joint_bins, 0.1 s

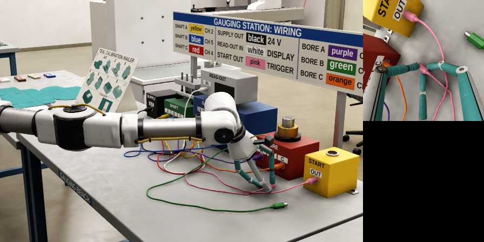R joints 104 54 -88 31 -73 62 -36, 845 -585 864, 56 8 -82, -81 -11 -57, 19, tips 0 -16 199, 14 7 199, -15 7 199. Torso joints 185. Base. Camera 98 -1719 1447, 38 88 -28, 92 -40 -1

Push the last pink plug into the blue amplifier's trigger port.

128 128 128 127 128 128 128 21 128 127 128 128 128 128 129 127 128 128 128 128 128
